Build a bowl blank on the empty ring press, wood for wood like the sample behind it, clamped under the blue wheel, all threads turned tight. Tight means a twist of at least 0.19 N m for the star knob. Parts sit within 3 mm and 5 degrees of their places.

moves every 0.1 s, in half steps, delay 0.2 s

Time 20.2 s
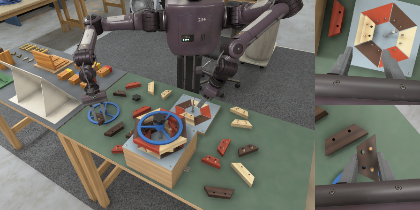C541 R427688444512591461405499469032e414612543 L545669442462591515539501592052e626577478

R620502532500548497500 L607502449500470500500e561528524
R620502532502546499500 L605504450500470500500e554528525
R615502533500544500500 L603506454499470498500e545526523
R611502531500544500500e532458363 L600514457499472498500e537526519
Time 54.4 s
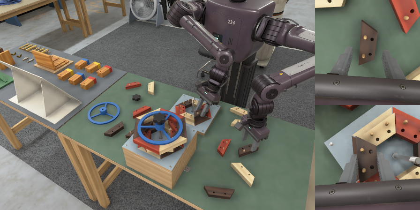C541 R543691448464591481453500588032e522590505 L588693399500600500466500594052e654599418

R501508502 L500544503e490520493
R500512503 L500546503
R498514507 L501538502
R498516507 L500522503
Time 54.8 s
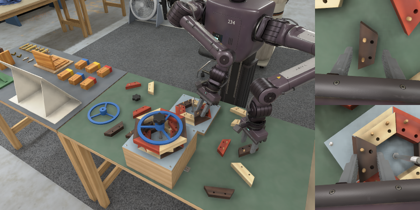C541 R543691448464591481453500588032e523591505 L587697399501600500467500594052e653601417

R499514506
R501514504
R501514502 L501500502
R501514502
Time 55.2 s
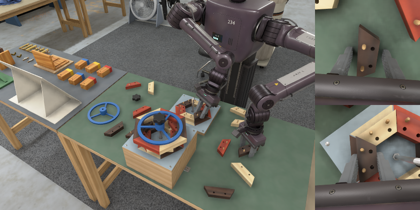C541 R543694448464591481453500588032e522593504 L587703399501600500466500594052e651603417

R500512503
hold
hold
hold
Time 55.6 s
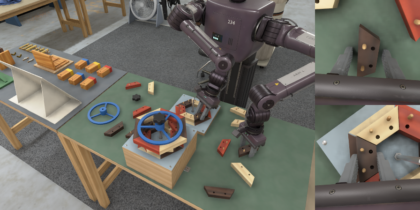C541 R543697448464591481453500588032e523594504 L588703399501600500466500594052e652603417

hold
R498504501
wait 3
Re496506501
Re484524502
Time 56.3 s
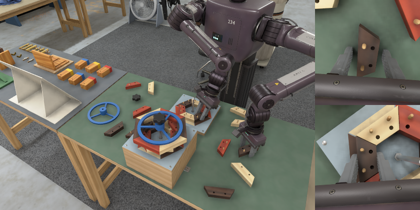C541 R543697448464591481453500588032e523595504 L588703399501600500466500594052e652603417

Re477542502
Re476544505
R500500503e481538504
R500488503e492506503 Le502502499
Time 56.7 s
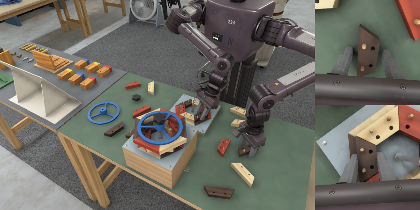C541 R543697448464591481453500588032e520600504 L588703399501600500466500594052e652603417

R500476503497500502500e507470500
R500470503489500516500e528462491
R502472503487500525500e541474484
R502484503492500516500
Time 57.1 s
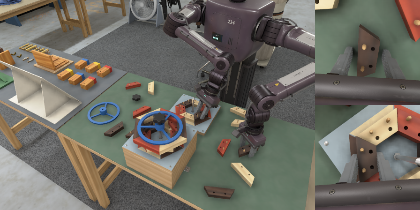C541 R543695448464591480453500588032e518601505 L587703399501600500466500594052e652604417

hold
hold
R500502503500500500500
hold
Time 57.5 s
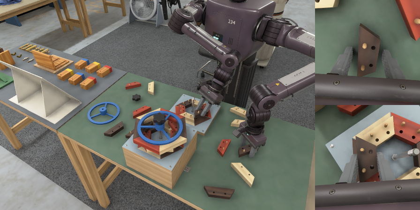C541 R543691448454585475453500588032e523598503 L588703399500600500466500594052e652603417

R502502503
R501508502
R500514500e500516497
R500516503e500516497
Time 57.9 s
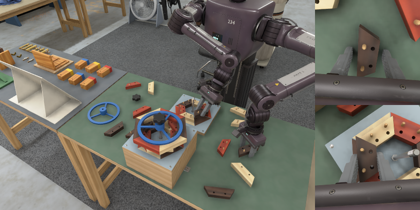C541 R543691448454585475453500588032e523598503 L588703399501600500466500594052e652603417

R498514507e499510498
R499512506
R500510503
R500510503
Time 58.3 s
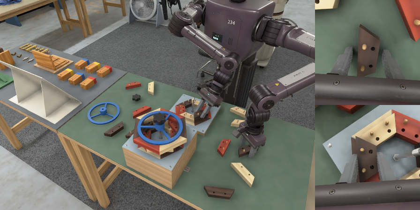C541 R543694448454585475453500588032e523601502 L587703399501600500466500594052e652604417

R500510503
R500510503
R498510504
R498514504
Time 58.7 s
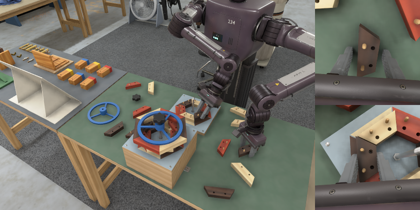C541 R543695449454585475453500588032e523602502 L588703399501600500466500594052e652604417

R498518504e499516498
Re499518498
R501508504
hold
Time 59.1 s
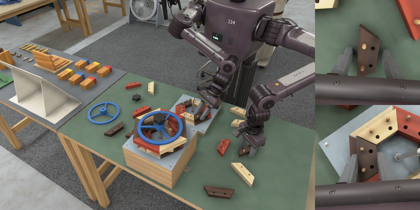C541 R543697448454585475453501588032e523604502 L588703399501600500466500594052e652604417

R501508504500500500500
hold
R501508504500500500510 L500500503500500500460
R501508504500500500509 L500502503500500500460
L500502503500500500460
hold
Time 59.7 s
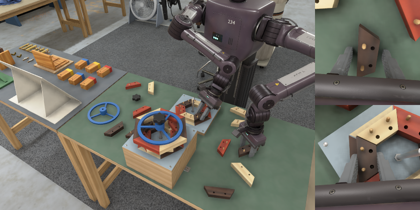C541 R543697448453585475453500588032e523605502 L588703399501600500466500594052e652604417

hold
L501500502498500501464
hold
L500500503
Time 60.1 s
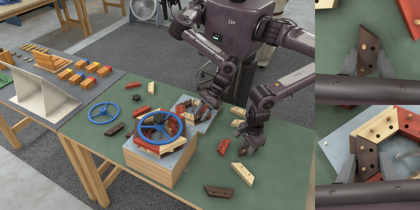C541 R543698448453585475453500588040e523605502 L588703399501600500466500594032e652604417

R499502506
R499494506
R500476503e500476503
R501442502e503440508
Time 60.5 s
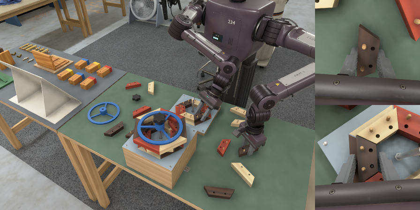C541 R543698448453585475453500588041e523605502 L588703399500600499466501594032e652604417

R502414503e508414514
R501398504e511406522
R500396503e513406528 L500498503
R494408502e515410534 L500488503
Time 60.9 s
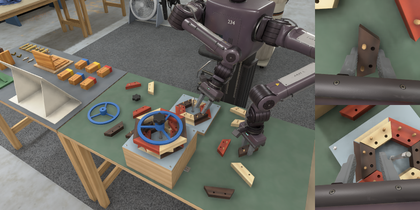C541 R543686449453585475453500588041e524594503 L588703399500600499466501594032e652604417

R482428499502498499500e512422536 L498472504
R456460495502496499500e501438537 L496446508502498499500
R430486490500494497500e485456536 L489428518502494499500
R408498487502490496500e461478537 L473438541500486500500
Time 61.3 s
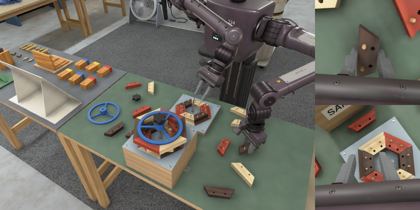C541 R540664448454585475452500588041e526574511 L587698400500600500466500594032e653603417

R394500485504488495523e446494538 L455460567500478500500
R387502483504488495500e445502537 L441482587500470500500
R384502482502488496500e450508533 L434496602500464500500
R387502483502490496500e456512528 L431502607500462500500
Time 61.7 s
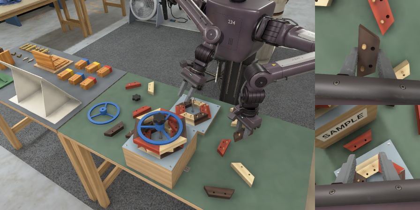C541 R522663445458587473446500584041e518568519 L582686408500600500457500590032e651599417

R390502483502488496500e461514522 L430502610501462502500e404470495
R388500482502488496500e468516517 L432502609501460502500e397464503
R387502483502488496500e470526510 L434502602501462502500e396478508
R388508482502488496500e462550503 L444506588500468500500e408494512
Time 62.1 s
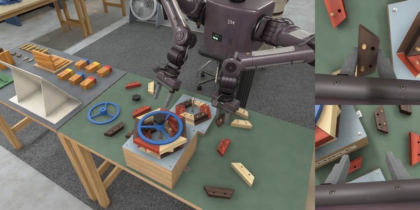C541 R496664440463589472439500579064e508571526 L566686430500600500434500575032e633594415

R392522484502488496500e464564495 L456510571500474500500e424502512
R408554487503490498500e471576485 L471514545501482502500e454502509
R430580490502492499500e482580476 L488514521501492502500e478504504
R461594495 L498508507
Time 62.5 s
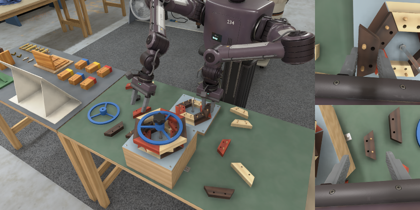C541 R468667435470591471431500573064e500581527 L552687451500600499416501555032e613592417

R485588496500498500500
R499562498
R502534503
hold
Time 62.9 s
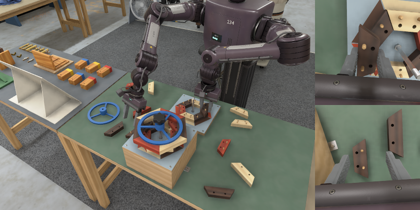C541 R460686433472592472429500571064e497596523 L551689452500600500415500553032e610593417

R502504503
L501502502
hold
hold
hold
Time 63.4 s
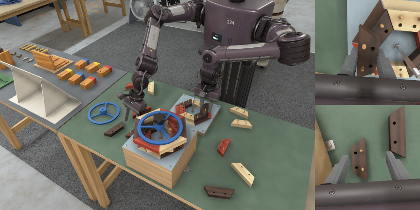C541 R460689433471591471429500571064e497599522 L551689452500600500415500553032e610593417

R502500503 L501502502
R504498502
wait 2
R502502503 L501502502
R507508500 L503506500
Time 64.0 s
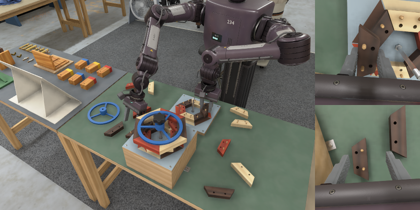C541 R460689433471591471429500571064e497598522 L551689452500600500415500553032e610593417

R512516496 L504510502500498500500
R514524495 L504512502
R510532497e504530489 L501514502
R506536501e499536496 L501518502
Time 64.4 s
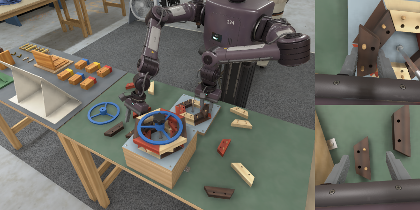C541 R462691432471591471429500571064e497600521 L552690452500600500415500553032e610594417

R501536504e502530493 L500518503
R501534504e509520488 L500512503
R501530502e506518491
R501518502
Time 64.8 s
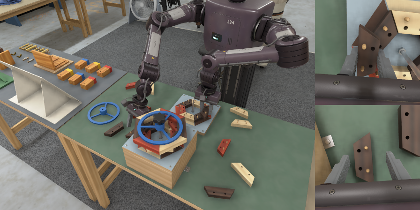C541 R463699432471591471429500571064e498606520 L552693452500600500415500553032e609595417

hold
hold
hold
R502500503500500500460 L501506502500500500510
R502500503500500500460 L501506502500500500509
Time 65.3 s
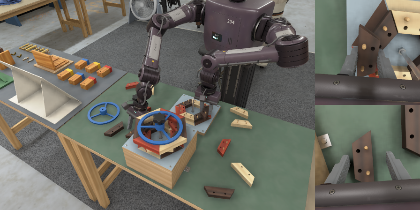C541 R463702431471591471429500571064e498608519 L552693452500600500415500553032e609595417

R500502503498500501460
R500502503
R500502503500500500500
R501498502500500500460
R502500503500500500460
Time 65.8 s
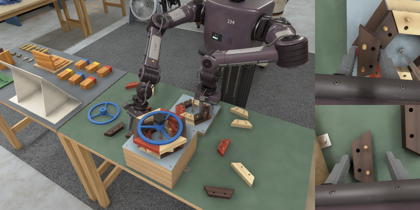C541 R463702432471591471429500571056e498608519 L552694452500600500415500553041e609596417

hold
R493494508 L501496502
R485480514 L501486502
R488470517 L501472504498500501511
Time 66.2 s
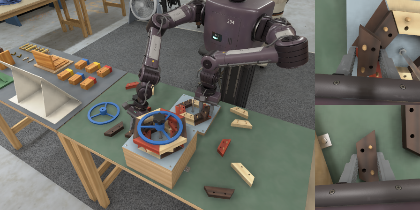C541 R463702431471591471429500571032e498608519 L552694452500600500415500553041e609596417

R501470514500498500500 L502454503
R523462518 L510454500500508500500e517456510
R549442528500496500500 L522468493500520500500e526456508
R570442543500492500500 L543486487500538500500e544476499
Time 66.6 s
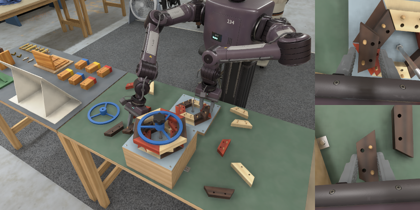C541 R461696434471591471429500570032e495604522 L552687452500600500415500553041e611592417

R588460554500490500500 L566496481500556500500
R600482560502490499500e487462540 L581502474499570498500
R603496560502490499500e493470530 L590506470499578498500
R602504558502490499500 L593514470500580500500
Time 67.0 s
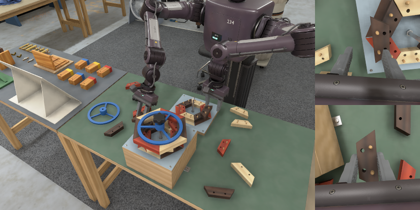C541 R475685442472591469425500566032e490593533 L561683449499600500433500574052e622587417

R602504558500490500500 L591526471502580499500
R601502561500490500500 L582536473499576498500
R599502561502490499500 L569538478499564498500
R589506555502490499500e508486494 L552532486499546498500
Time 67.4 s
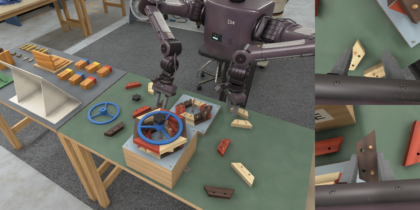C541 R498684455475591467420500560032e489588539 L581686442499600501487499599052e646592417

R576514548500492500500 L528520494499526498500
R554518535500494500500 L510510497499512498500
R530518520 L502506499
R513512510
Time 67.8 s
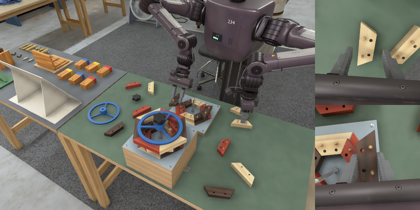C541 R518685467477591465416500555032e490586538 L593692439500600500523500597052e659600420

hold
R501502502500498500500
hold
hold
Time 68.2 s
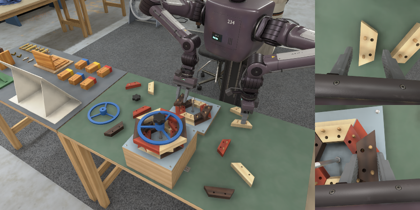C541 R522688470478591466415500553032e490587536 L593693438500600500525500597052e659600420

R498506501 L500522503e499512496
R498512501 L500544503e490522493
R500514500 L500548503e490524493
R501514502 L500538503
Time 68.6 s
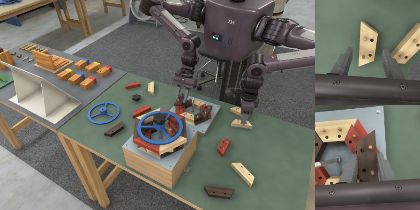C541 R522688470478591465415500553032e490588536 L593694438500600500525500597052e659601419

R500516503 L501520504
R500518503 L501506502
R500512503
hold
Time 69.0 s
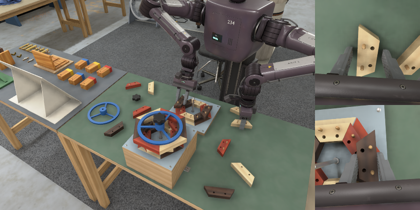C541 R522691469478591466415500553032e490590535 L593702438500600500525500597052e657605418

R501504504500502500500
hold
hold
R502504503500500500510 L500500503500500500460
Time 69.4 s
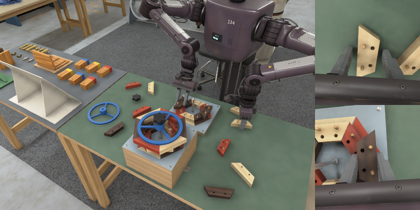C541 R522692469478591465415500553032e490590535 L593702438500600500525500597052e657605418

R502504503500500500509 L500500503500500500460
L500502503498500501460
hold
R500502503 L501502504500500500460
L500500503500500500490
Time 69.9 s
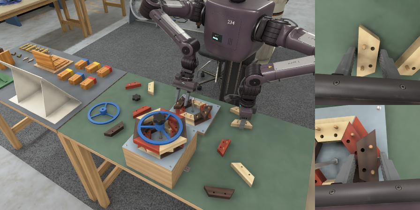C541 R522693469478591466415500553042e490591535 L593702438500600500525501597035e657605418

L500498503500500500490
R500496503 L500492503500500500490
R500486503 L498480501
R500468503 L490452503
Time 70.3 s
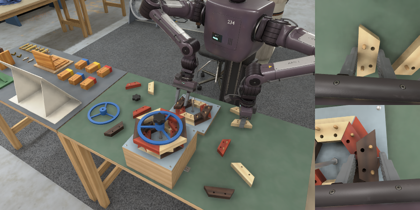C541 R522693469478591466415500553041e490591535 L593702438500600500525500597032e657605418

R496454505500500500511e503466518 L476426505500498500500
R483454518502504499500e497462532 L459422509500496500500
R467460533505510496500 L442432509500494500500
R438478554508518494500 L430456510500492500500
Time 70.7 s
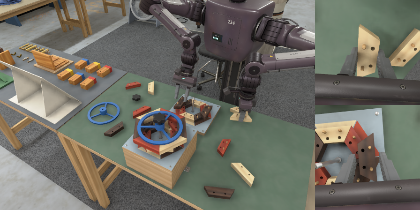C541 R521685470478591466416500554041e490586537 L589689439499600500523500597032e657602419

R417494576511524492500 L427482510500492500500e415454494
R405502587513528488500 L427496510500492500500e416458498
R402504592513530488500 L429498509500492500500e420474500
R402504592513532488500 L432500509500492500500e424484502
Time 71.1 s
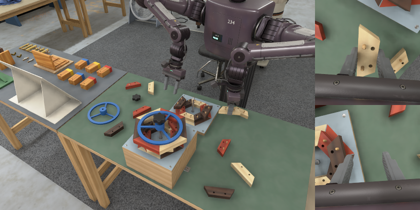C541 R506680483479595476425500566052e485583553 L574681440500600500518500598032e641592416

R403508591512532486500 L430502507500492503500e428484507
R402516589510530487500 L429502509500492503500e429490509
R400526590509530486500 L429502509500492500500
R402534589509530486500 L430502507500492500500
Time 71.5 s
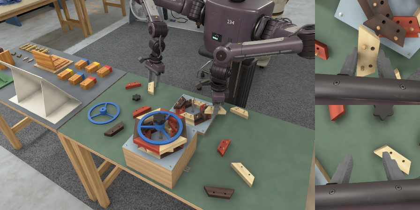C541 R484681503485598489443501582052e482587576 L558681441500600500511500599032e624588417

R407538586509530486500e503520538 L432506506498494501500
R421534575508526487500e502514523 L442518506498494501500
R436528558504520489500e500518513 L456526505501494502500
R462520536504512495500e497518502 L474524502
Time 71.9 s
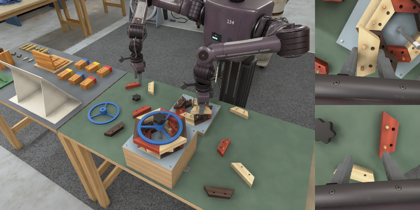C541 R462689522496600498463500593052e482593590 L542682443500600500506500600032e609588419

R485510516502506499500e497512500 L490518500
R496504505e498506497 L500510500
hold
hold
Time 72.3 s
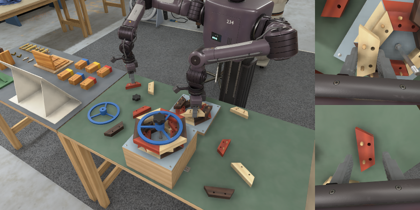C541 R454693529500600500471500596052e482597593 L536687444500600500504500600032e601590421

hold
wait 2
R505500496 L504500499
hold
R503500498 L504502499
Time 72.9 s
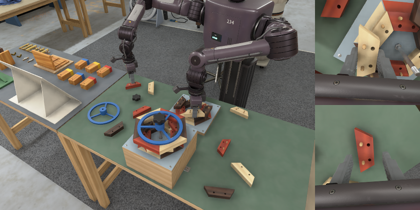C541 R454693529500600500471500596052e482598593 L536687444500600500504500600032e601590421

hold
hold
R503522500 L503504498
R506544501500502500500 L504508499500498500500
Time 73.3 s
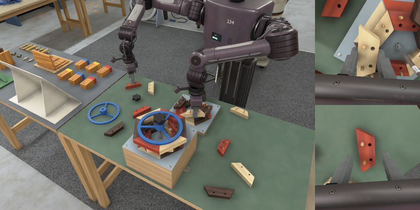C541 R454693529500600500471500596052e482598592 L536687443500600500504500600032e601590421

R504548499 L504514502
R502538499e494520489 L502516503
R503520500e496518495 L504514502
R504506502 L504514502
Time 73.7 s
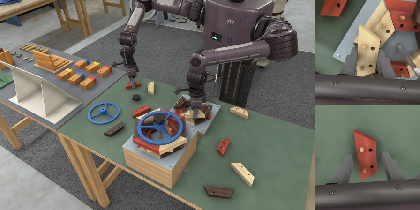C541 R454701529500600500471500596052e481600591 L537689444500600500503500600032e601591421

L503514500
L503516500
L503514500
L503512500
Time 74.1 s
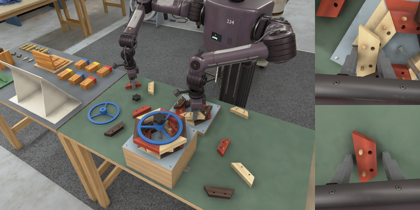C541 R454703529500600500472500596052e481603591 L537692444500600500503500600032e600593421

hold
L503506500
hold
hold
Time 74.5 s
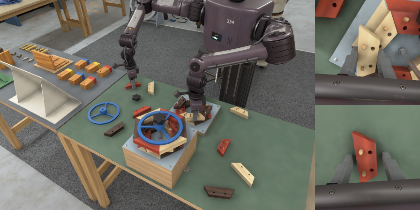C541 R454703529500600500472500596052e481603591 L537693444500600500503500600032e600594421

R502500499500500500460 L503506500500500500510
R502500499500500500460 L503506500500500500509
R503500500500500500460
R503502500500500500460
R503500500501500502467
hold
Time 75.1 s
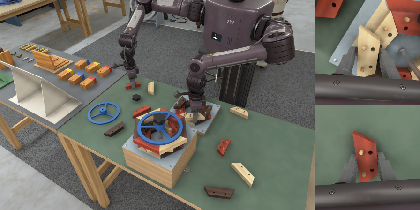C541 R454703529500600500472500596032e481603591 L537694444500600500503500600042e600594421

R503498500500500500500 L503494500
R503496500 L503486500
R503488500 L504472499498500501511
R504474499 L504456499
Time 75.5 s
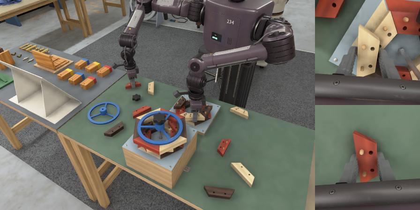C541 R454702529500600500472500596032e481603591 L537693444500600500503500600041e600594421

R512462493500494500500 L508454491500494500500
R528452484500486500500 L517470480502484499500
R551446469500474500500 L530486460500470500500
R579446452500460500500 L546496438500454500500
